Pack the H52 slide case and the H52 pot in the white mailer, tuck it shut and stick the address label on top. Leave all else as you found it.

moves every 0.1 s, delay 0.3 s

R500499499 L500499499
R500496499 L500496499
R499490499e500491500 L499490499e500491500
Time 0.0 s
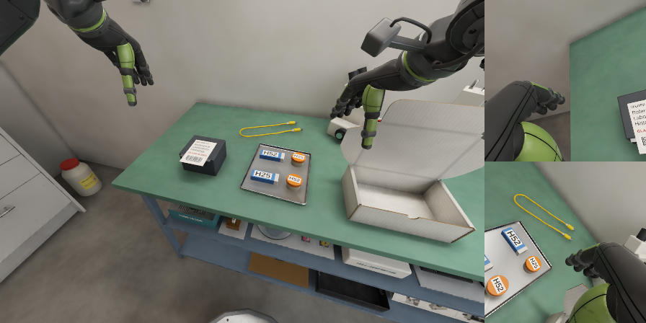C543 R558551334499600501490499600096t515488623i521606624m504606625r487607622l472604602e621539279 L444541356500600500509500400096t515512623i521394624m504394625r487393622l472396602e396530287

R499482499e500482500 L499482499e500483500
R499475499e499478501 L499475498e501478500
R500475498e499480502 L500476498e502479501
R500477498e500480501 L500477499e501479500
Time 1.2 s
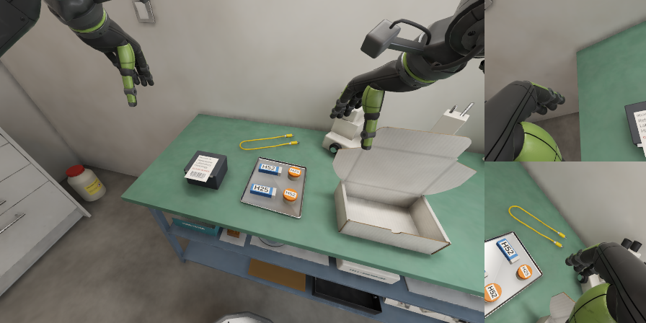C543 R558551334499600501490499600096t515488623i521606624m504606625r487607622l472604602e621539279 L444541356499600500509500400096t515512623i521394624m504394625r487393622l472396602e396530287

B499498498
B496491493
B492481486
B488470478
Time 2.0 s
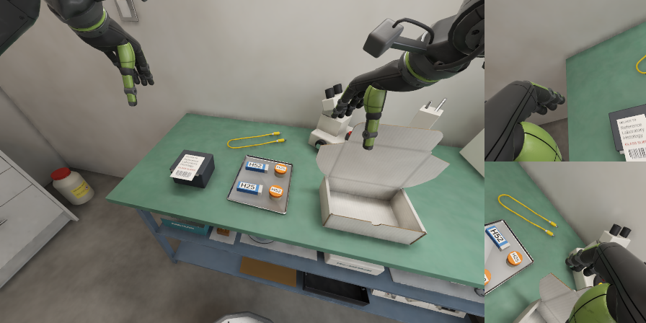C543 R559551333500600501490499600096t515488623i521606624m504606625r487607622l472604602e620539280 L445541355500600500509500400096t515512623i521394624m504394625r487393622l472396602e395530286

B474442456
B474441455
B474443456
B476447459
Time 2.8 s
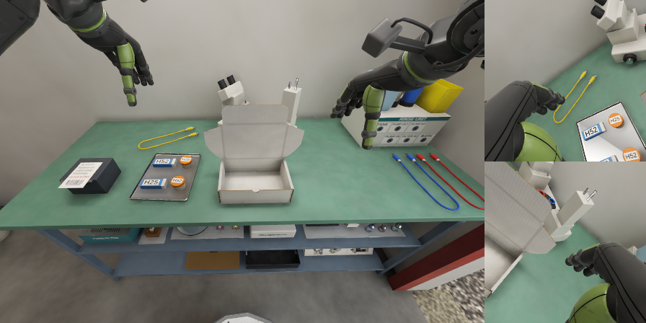C543 R558551333499600501490499600096t515488623i521606624m504606625r487607622l472604602e616539281 L444540355499600500509500400096t515512623i521394624m504394625r487393622l472396602e391530286

B495488491
hold
hold
hold
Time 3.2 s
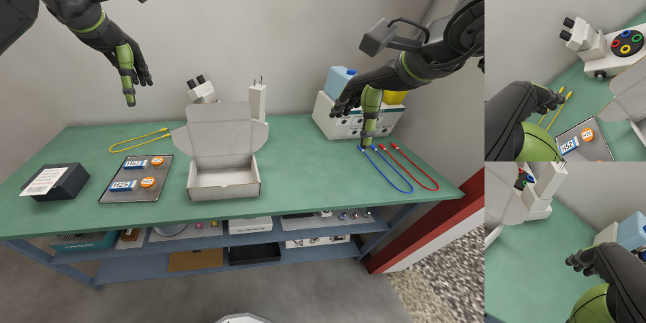C543 R557551334499600501490499600096t515488623i521606624m504606625r487607622l472604602e618539280 L443541356499600500509500400096t515512623i521394624m504394625r487393622l472396602e393531287

R501499499
hold
hold
hold
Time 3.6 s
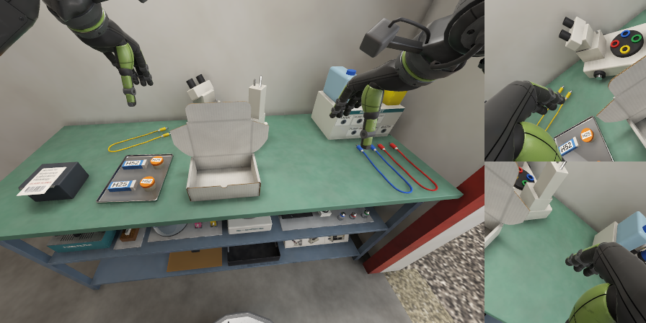C543 R558551334500600501490499600096t515488623i521606624m504606625r487607622l472604602e621539279 L444541356500600500509500400096t515512623i521394624m504394625r487393622l472396602e396530286

hold
hold
hold
R497500498499500502500
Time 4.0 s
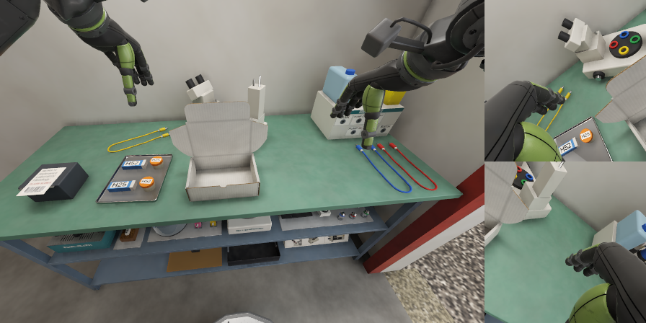C543 R558551334499600501490499600096t515488623i521606624m504606625r487607622l472604602e621539279 L444541355499600500509500400096t515512623i521394624m504394625r487393622l472396602e396530287

R493502497498501504500
R489505497496501507500
R484507496494501511500
R479508495492503514500
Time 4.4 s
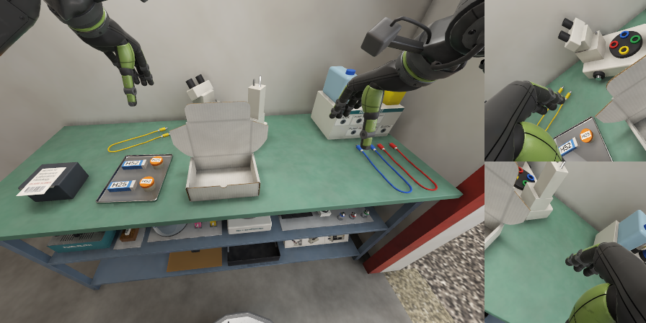C543 R557551333497600500491500600096t515488623i521606624m504606625r487607622l472604602e621539279 L444541355499600500509500400096t515512623i521394624m504394625r487393622l472396602e396530287

R475509493489504517500
R472509491486505520500
R469508489484507522500
R467506488480508524500
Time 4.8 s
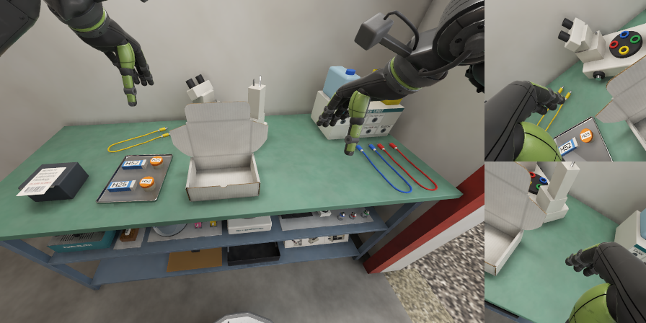C543 R549555332479597490493509599096t515488623i521606624m504606625r487607622l472604602e620541280 L444541356499600500509500400096t515512623i521394624m504394625r487393622l472396602e396530287

R465503487476510526500
R464499487472512527500
R465495487468514528500
R467491489463516529500e498519505
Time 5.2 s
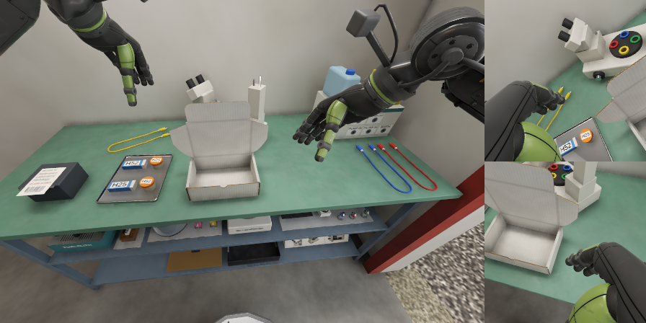C543 R534558327446578470496534594096t515488623i521606624m504606625r487607622l472604602e620545282 L444541355499600500509500400096t515512623i521394624m504394625r487393622l472396602e396530287

R471487494458518529500e499522504
R475484500454519528500
R480483506449519527500
R485484513444519526500
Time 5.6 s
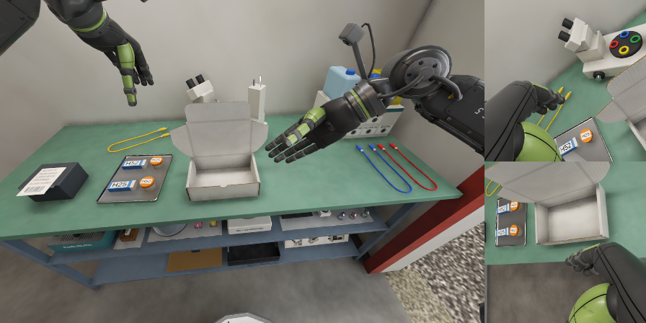C543 R517553322413527458490574567096t515488623i521606624m504606625r487607622l472604602e619551284 L444541355499600500509500400096t515512623i521394624m504394625r487393622l472396602e396530287

R491487521440519525500e498524500
R497492529436518525500
R502492538436517528500
R508485545445518530500
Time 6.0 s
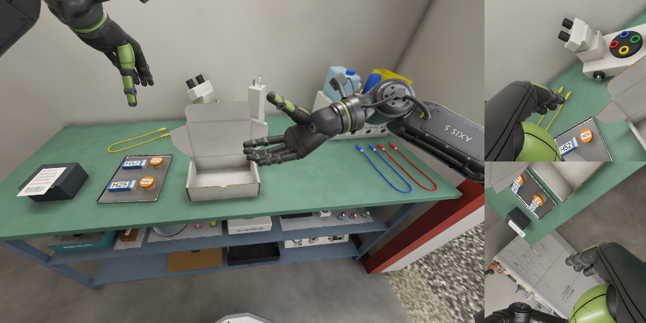C543 R510544328407464491463593503096t515488623i521606624m504606625r487607622l472604602e619559284 L444541355499600500509500400096t515512623i521394624m504394625r487393622l472396602e396530287

R514478549456520529500
R521477550462521526500
R527481549463520525500
R531488546462520525500
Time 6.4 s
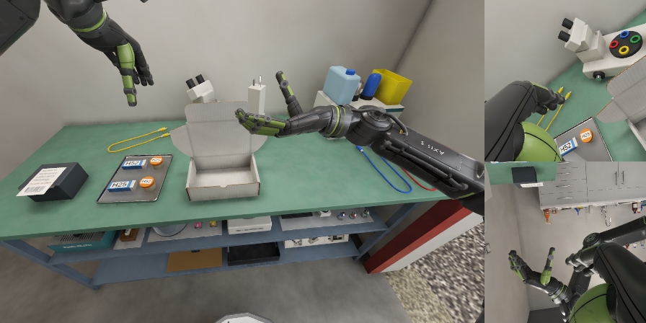C543 R513539349436447556423543453096t515488623i521606624m504606625r487607622l472604602e618568284 L444541355499600500509500400096t515512623i521394624m504394625r487393622l472396602e396530286

R533498542462519525500
R533507535463517524500e497502503
R531514528463516523500e497502503
R528521521463515522500
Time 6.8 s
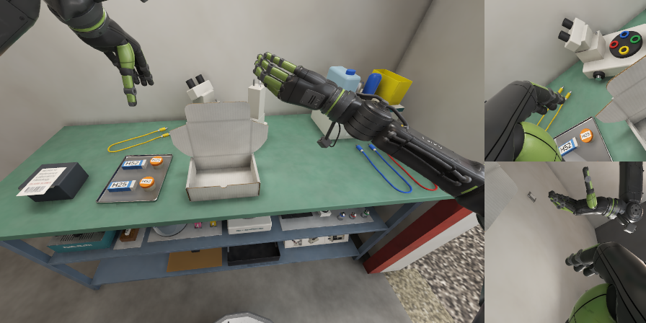C543 R528534371477474594405484472096t515488623i521606624m504606625r487607622l472604602e617569285 L444541355499600500509500400096t515512623i521394624m504394625r487393622l472396602e396530286

R524523514465515521500
R521527507466514519500
R517529501468513517500
R514529496469512516500e497503503
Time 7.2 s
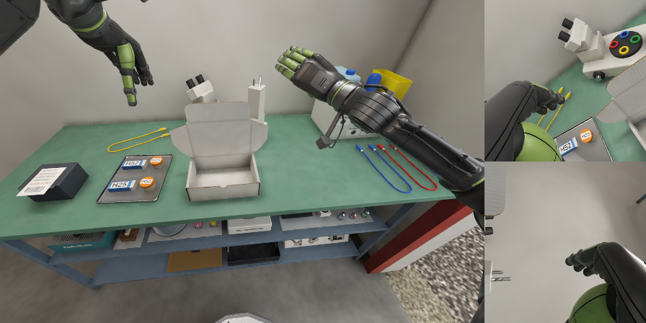C543 R543544383500525597417446514096t515488623i521606624m504606625r487607622l472604602e616569286 L444541355499600500509500400096t515512623i521394624m504394625r487393622l472396602e396530286

R511527491471511514500
R508526487473510512500
R506522485475509510500
R505520483477507508500
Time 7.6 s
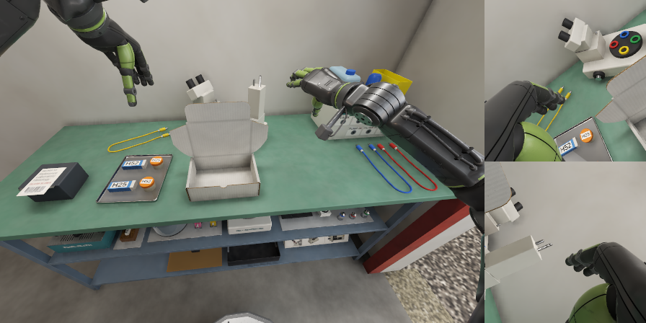C543 R550559382503568573440443555096t515488623i521606624m504606625r487607622l472604602e615569287 L444541355499600500509500400096t515512623i521394624m504394625r487393622l472396602e396530286

R503517483480506507500e498502502
R503513484482506506500e497503503
R502511485485505504500
R501508487488504503500
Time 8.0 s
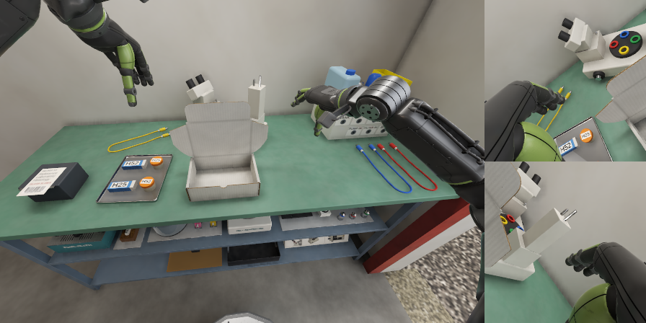C543 R552571375498590544456460580096t515488623i521606624m504606625r487607622l472604602e615569288 L444541355499600500509500400096t515512623i521394624m504394625r487393622l472396602e396530286

R500506489491503502500
R500503491493502501500
R500501494496501501500
hold
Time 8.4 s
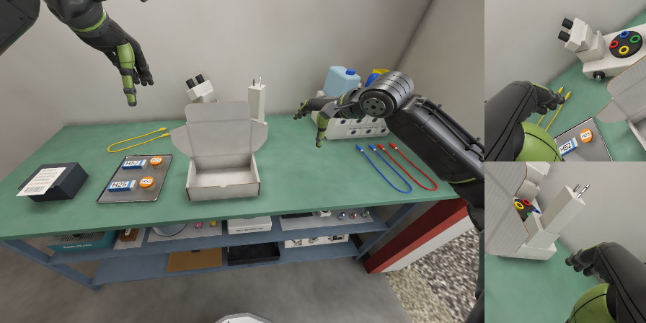C543 R553576368494597525465475590096t515488623i521606624m504606625r487607622l472604602e614569288 L444541355499600500509500400096t515512623i521394624m504394625r487393622l472396602e396530286

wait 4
R499498498
hold
hold
hold
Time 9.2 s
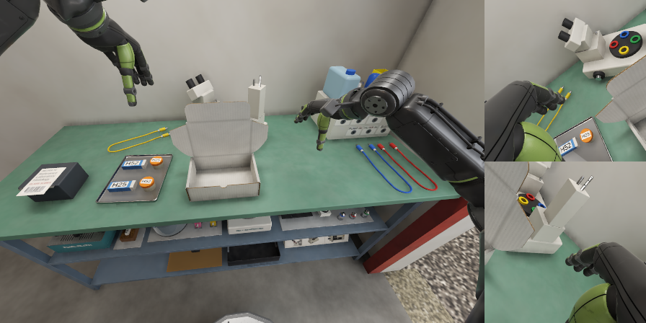C543 R553577366493598520466479592096t515488623i521606624m504606625r487607622l472604602e614569288 L444541355499600500509500400096t515512623i521394624m504394625r487393622l472396602e396530286

L486517504t500497501i500502501m500501500r500504500l500502501
L473535510t500487503i500506502m500504500r500506500l500504502
L466543513t500495501i500504501m500505500l500503502
R498498499 L467542513500501500500t500495500i500505500m500505500r500505500l500505503
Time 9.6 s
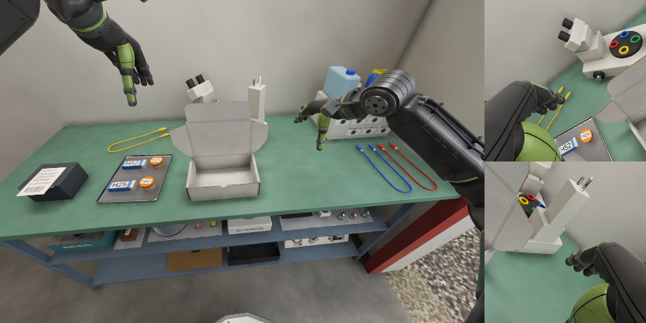C543 R553577366493598520466479592096t515488623i521606624m504606625r487607622l472604602e614569288 L444541356499600500509501400096t515512623i521394624m504394625r487393622l472396602e396530286

L468541512t500499499i500502500m500505500r500505500
L469541512t500497500i500505499m500505500r500505500l500503501
L468541512t500496500i500503498m500505500r500505500l500503502e488519489
L468542513t500495500i500504498m500505500r500505500l500503501e490517490
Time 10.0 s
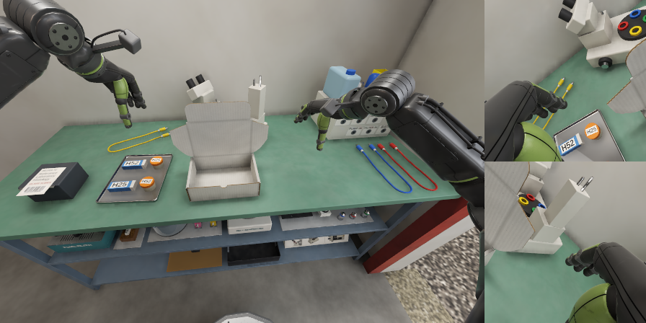C543 R553577366493598520466479592096t515488623i521606624m504606625r487607622l472604602e615569288 L430560362500600500508500400087t515504625i521404627m504399625r488400622l472401605e388541283

L468541513i500500499m500505500r500505500l500506503
L469541512501501500500t500496500i500504500m500510500r500505500l501508503
L469541512t500496500i500505500m500505500r500505500
L469541512t500490500i500510500m500505500r500505500l500507501
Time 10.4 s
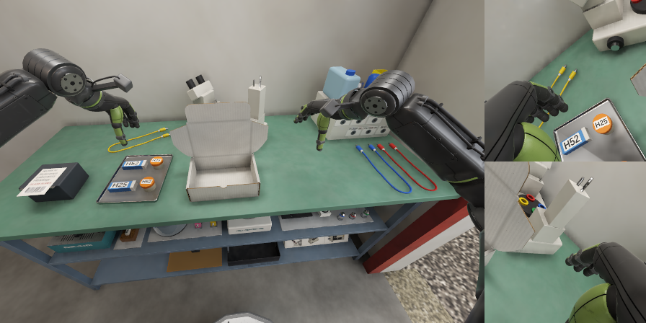C543 R553577366493598520466479592096t515488623i521606624m504606625r487607622l472604602e615569288 L416580368500600500508500400077t515499625i521409625m504406625r488407622l472405607e383551279

L469541513500500500500t500496500i500504500m500505500r500505500l500504500
L471538512t500496500i500505500r500505500l500503499
L483523507t500501500i500501500m500501500r500504500
L495506501t500489500i500506500m500501500
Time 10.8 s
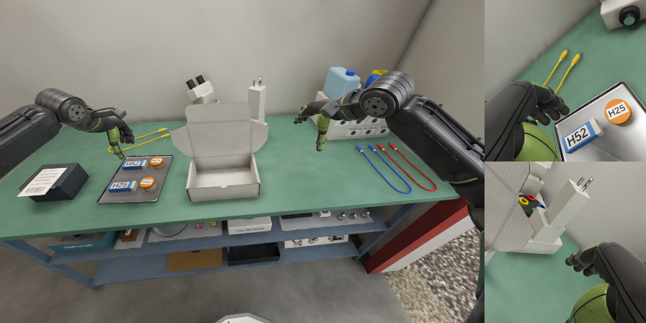C543 R553577366493598520466479592096t515488623i521606624m504606625r487607622l472604602e615569288 L403598374500600500507500400062t515492625i521416625m504413625r488413621l473415610e382559277

Lt500497500i500501500m500502500
Lt500491499i500505499m500504499
Lt500503500i500498500m500502500
hold
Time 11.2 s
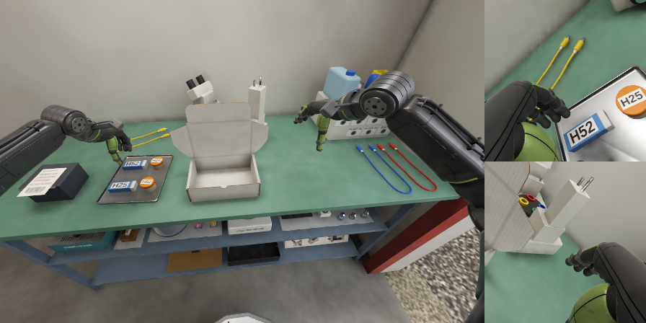C543 R553577366493598520466479592096t515488623i521606624m504606625r487607622l472604602e615569288 L396607377500600500506500400053t515486625i521420626m504416625r488418621l473416609e383563277

hold
L501498499
hold
hold
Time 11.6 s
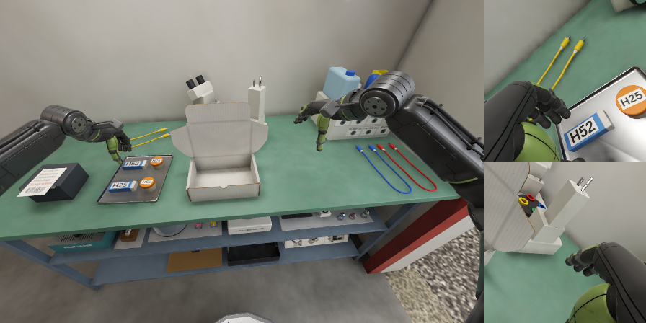C543 R553577366493598520466479592096t515488623i521606624m504606625r487607622l472604602e615569288 L396607377500600500507500400053t515487625i521419626m504419625r488418621l473416609e383563277

L500498499
hold
L500506504
L499520514
L499528517
L499528513500499500500e513509514
L499526507e509508509
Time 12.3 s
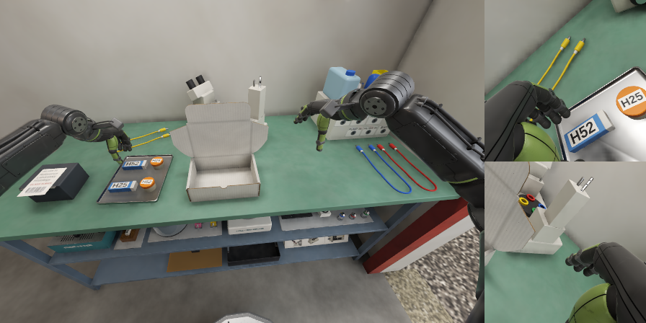C543 R553577366493598520466479592096t515488623i521606624m504606625r487607622l472604602e615569288 L396607378500600500507500400054t515488625i521419626m504419625r488418621l473416609e383563278

L499523502
R500498499500500500500 L500517499
hold
hold
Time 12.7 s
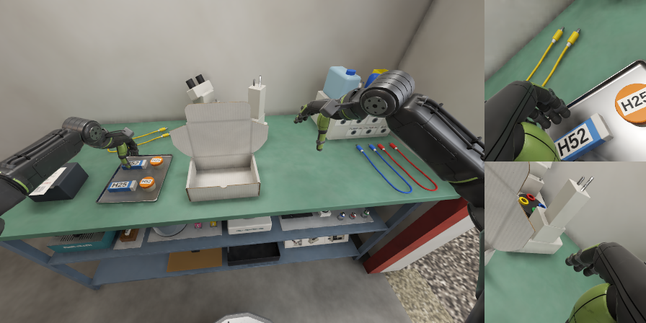C543 R553577366493598520466479592096t515488623i521606624m504606625r487607622l472604602e615569288 L396620383500600499507499400054t515488625i521419626m504419625r488418621l473416609e389567283

hold
Lt500488500i500512500m500512500r500512500l500513500
L500499499
Lt500488500i500512500m500512500r500512500l500513500
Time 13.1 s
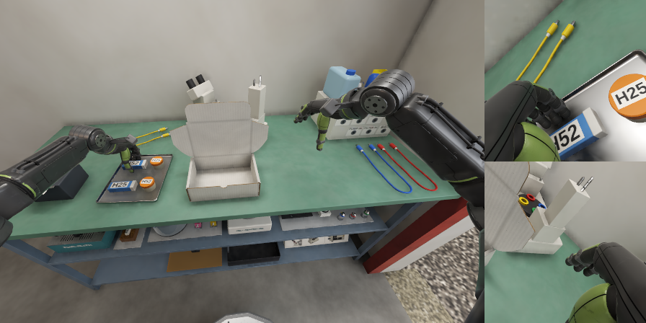C543 R553577366493598520466479592096t515488623i521606624m504606625r487607622l472604602e614569288 L396624384500600500507500400054t515488625i521419626m504419625r488418621l473416609e389569284

Lt500491500i500506500r500505500
Lt500496500i500506500m500505500r500505500l500505500
Lt500497498i500503499m500501499r500506500l500504500
Lt500492497i500505498m500502499
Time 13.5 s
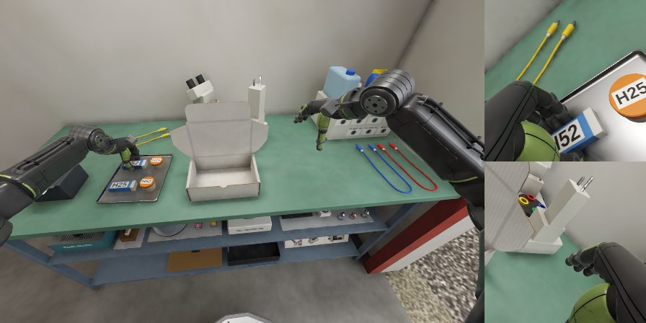C543 R553577366493598520466479592096t515488623i521606624m504606625r487607622l472604602e614569288 L396624384500600500507500400030t515476625i521431626m504431626r488430622l472430609e389569284

Lt501485496i500507498m500502499r500501499
L500496499t500484496m500503499r500502499
L500491499l500501500
L500484498i500509498m500504499r500501500
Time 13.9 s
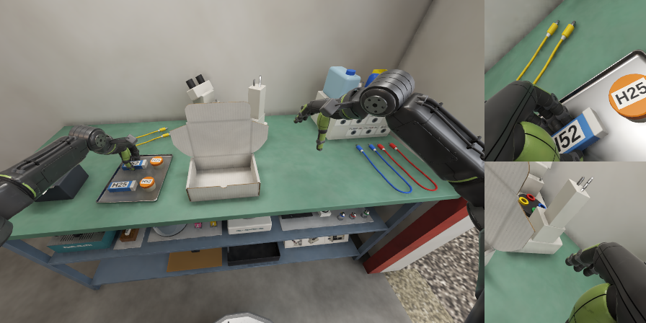C543 R553577366493598520466479592096t515488623i521606624m504606625r487607622l472604602e614569288 L396624384500600500507500400028t516476624i521433625m504433625r488434622l472435609e389569284

L501477496t500486497r500502500
L501471494
L501468493
L501474494
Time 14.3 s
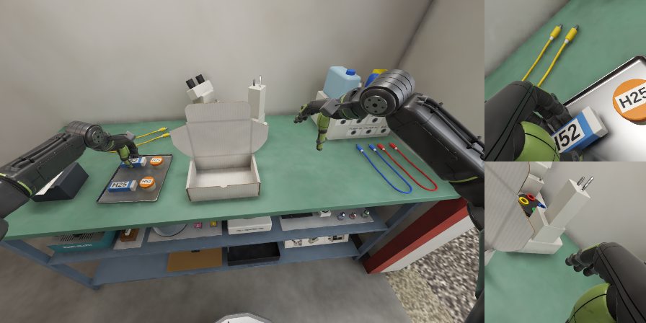C543 R552577366493598520466479592096t515488623i521606624m504606625r487607622l472604602e614569288 L396620383500600500507500400027t516475624i521432626m504432625r487433622l472436609e389568283

L501487497
L500497498
R500499499
hold
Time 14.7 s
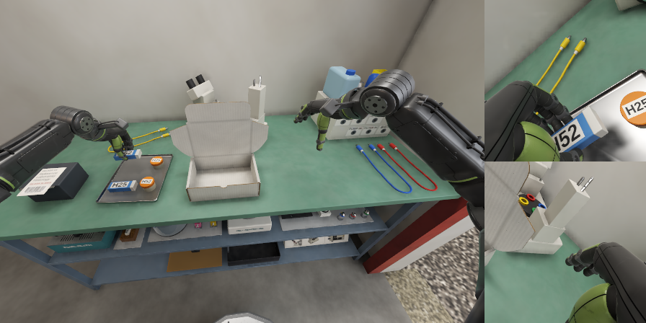C543 R553577366493598520466479592096t515488623i521606624m504606625r487607622l472604602e614569288 L396609381500600500507500400027t516475624i521433626m504433625r487433622l472436609e386564282

hold
L521494487
L541490474t499486497r501503499e488493487
L549488469e489493487
L548488469
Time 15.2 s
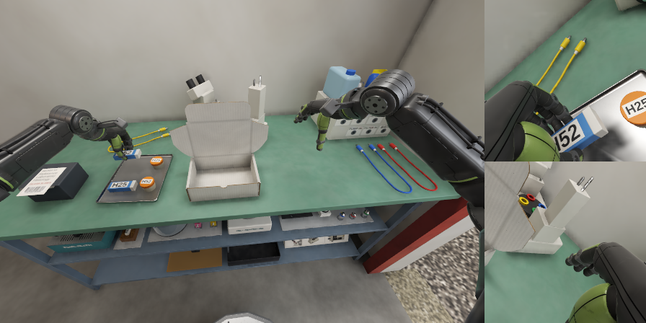C543 R553577366493598520466479592096t515488623i521606624m504606625r487607622l472604602e615569288 L397609381500600500508500400027t516475624i521433626m504433625r487433622l472436609e386563281

L549489471
L550490474
L551492479
L552493484
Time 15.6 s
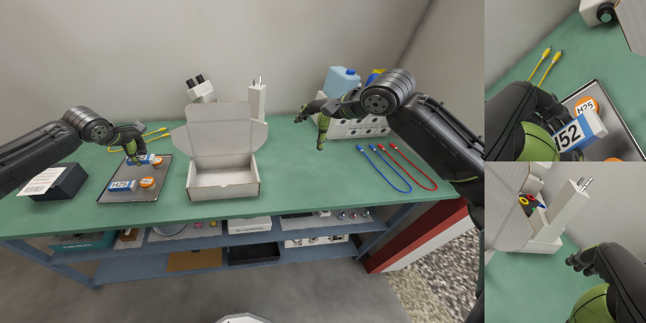C543 R553576366493598520466479592096t515488623i521606624m504606625r487607622l472604602e614569289 L418604368500600500507500400027t515475625i521433626m504433625r488434622l472436609e381561276

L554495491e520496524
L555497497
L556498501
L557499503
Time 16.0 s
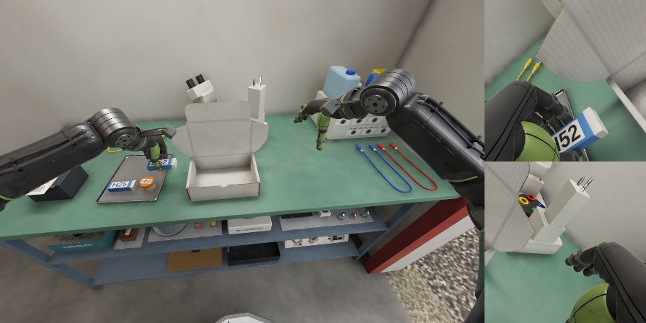C543 R552576366493598520466479592096t515488623i521606624m504606625r487607622l472604602e614569289 L440601359500600500507500400027t515475625i521433626m504433625r488434622l472436609e384561280

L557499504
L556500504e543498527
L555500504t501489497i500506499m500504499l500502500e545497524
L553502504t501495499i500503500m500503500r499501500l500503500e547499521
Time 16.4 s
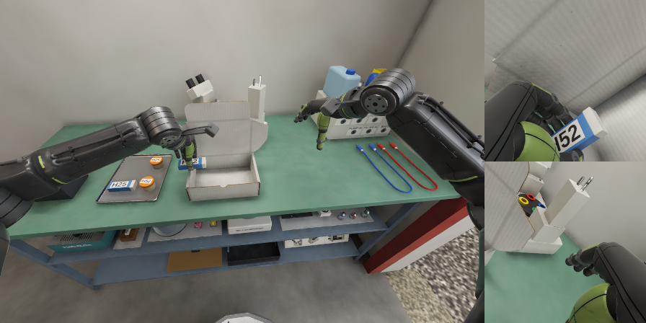C543 R552576366493598520466479592096t515488623i521606624m504606625r487607622l472604602e614569288 L465601359500600500507500400027t515475625i521433626m504433625r488434622l472436609e398560293

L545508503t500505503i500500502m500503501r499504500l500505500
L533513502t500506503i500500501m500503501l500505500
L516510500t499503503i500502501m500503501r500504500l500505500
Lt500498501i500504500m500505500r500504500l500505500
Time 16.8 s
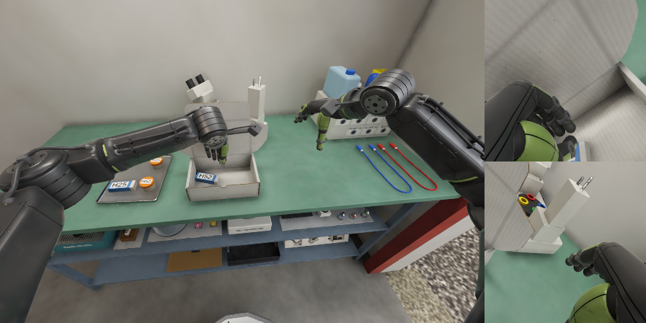C543 R552577366493598520466479592096t515488623i521606624m504606625r487607622l472604602e614569288 L489602361500600500507500400004t516459621i521442624m504438624r488437621l472438609e417560303

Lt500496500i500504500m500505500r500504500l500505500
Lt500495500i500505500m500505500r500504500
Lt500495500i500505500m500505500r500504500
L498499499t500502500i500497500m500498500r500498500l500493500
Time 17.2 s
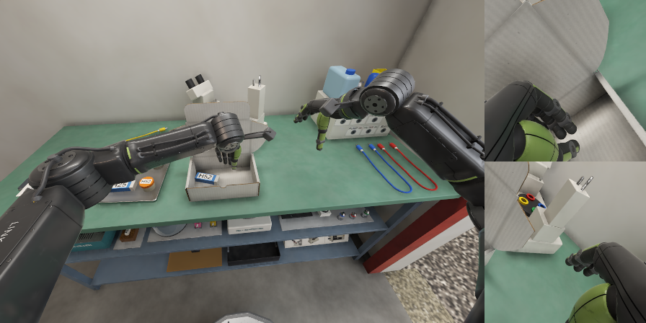C543 R552577366493598520466479592096t515488623i521606624m504606625r487607622l472604602e614569288 L495605362500600500507500400005t515463625i521444625m504443625r487442621l472445609e425562305

L492498499501502500500l500493500
L488498499502504500500t500507500i500492500m500493500r500494500l500492500
L486498498503504500500l501495500
L486498498503504500500t500506500i500494500m500494500r500495500l500494500
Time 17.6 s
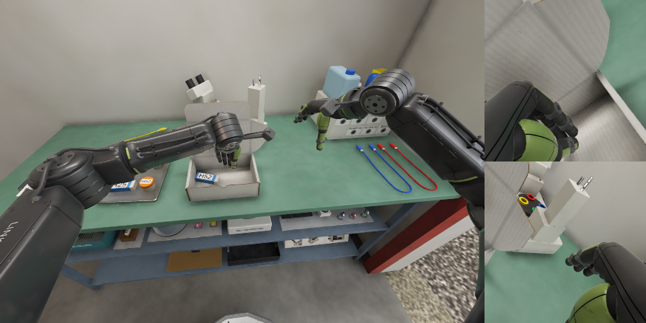C543 R552577366493598520466479592096t515488623i521606624m504606625r487607622l472604602e614569288 L494605362500600500507500400000t515461625i521446625m504446625r487444621l472444609e425562305

L487497499502504500500r500496500
L487497499502504500500t500506500i500494500m500494500r500494500l500494500
L487498499503504499500i500496500
L486498499503504499500t500506500i500494500m500494500r500494500l500494500
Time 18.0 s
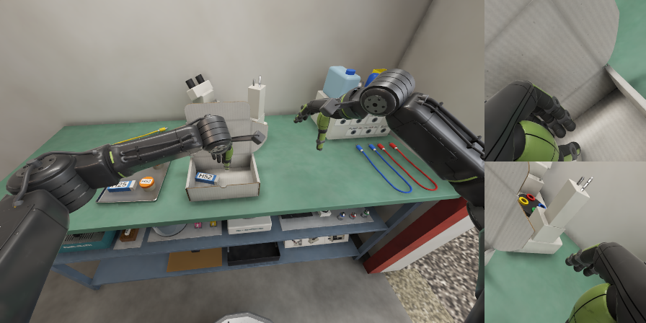C543 R552577366493598520466479592096t515488623i521606624m504606625r487607622l472604602e614569288 L489605362500600504500504400014t515468625i521439625m504439625r487438621l472436609e419563303

L486498499502504500500l500496500
L487498499502504500500t500506500i500494500m500494500r500495500l500494500
L487498499502504500500m500496500l500496500
L486498499502504500500t500506500i500494500m500495500r500495500l500495500
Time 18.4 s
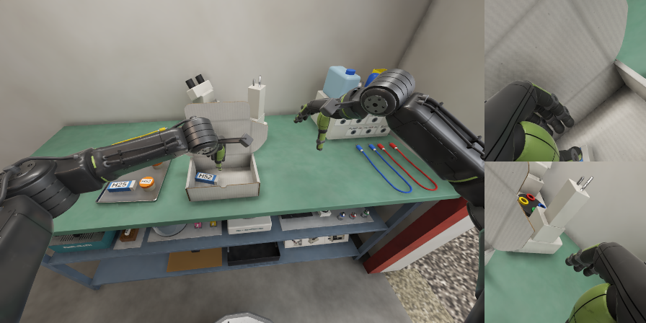C543 R552577366493598520466479592096t515488623i521606624m504606625r487607622l472604602e614569288 L483604362501600508494508400026t515474625i521432625m504432625r487432621l472430609e412563301

L487498499503504500500i500496500r500496500
L487498499503504500500t500506500i500495500m500494500r500494500l500494500e485498491
L486497499502504500500m500496500l500496500
L488497499502503499500
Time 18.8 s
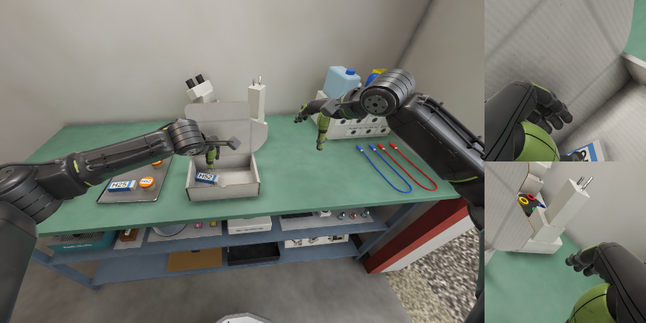C543 R552577366493598520466479592096t515488623i521606624m504606625r487607622l472604602e614569288 L478604362501599511488511401038t515480625i521426625m504426625r487426621l472424609e406564297

Li500499500
L498499499500500500500
hold
hold
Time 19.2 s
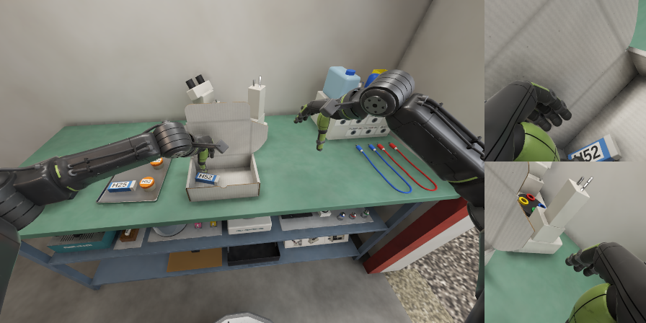C543 R552577366493598520466479592096t515488623i521606624m504606625r487607622l472604602e614569288 L473604362503599514483514402047t515484625i521422625m504422625r487422621l472420609e400564294

hold
hold
L498499499
hold
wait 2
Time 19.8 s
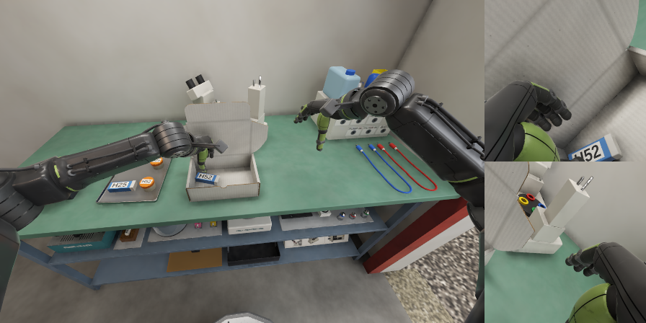C543 R552577366493598520466479592096t515488623i521606624m504606625r487607622l472604602e614569288 L473604362502599514483514402048t515485625i521422625m504422625r487421621l472420609e400564294

L499513501
L499527503
L500530502
L500525502
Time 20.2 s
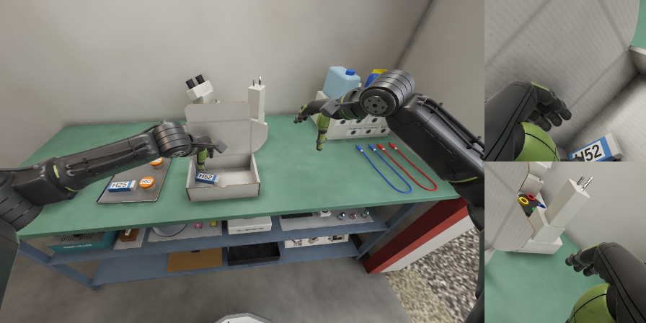C543 R552577366493598520466479592096t515488623i521606624m504606625r487607622l472604602e614569288 L473604363503599514483514402048t515485625i521422625m504422625r487421621l472420609e399564294

L500522501
L499519499500499500500e501508499
L499517499e502506500
L499515500
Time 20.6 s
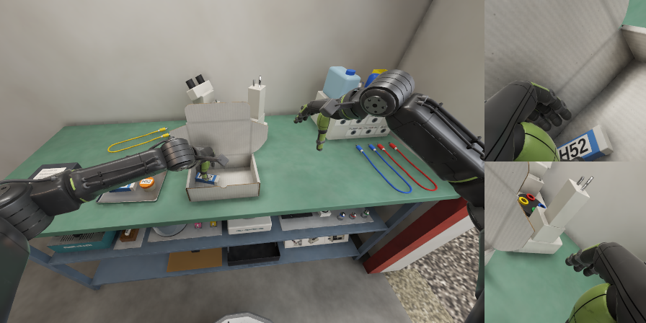C543 R552577366493598520466479592096t515488623i521606624m504606625r487607622l472604602e614569288 L473617364502599513483514402048t515485625i521422625m504422625r487421621l472420609e401570293

L499509499
hold
hold
Lt500494500i500506500m500506500r500506500l500506500
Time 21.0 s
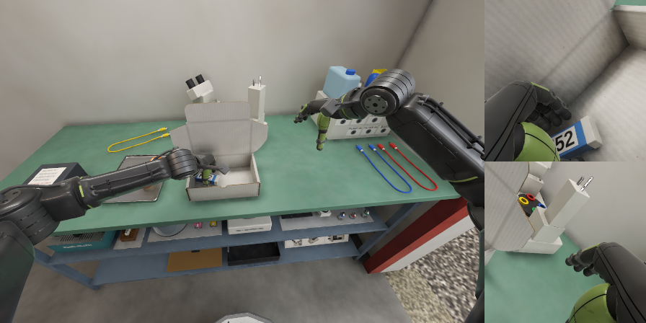C543 R552577366493598520466479592096t515488623i521606624m504606625r487607622l472604602e614569288 L473624364502599513484514402048t515485624i521422625m504422625r487421621l472420609e401573293

Lt500488500i500512500m500512500r500512500l500512500
Lt500488500i500512500m500512500r500512500l500512500
Lt500498500i500501500m500501500r500506500l500506500
Lt501496498i500501499m500499499r500501500l500503500
L500500499t501490497i500503499m500500499r501501500
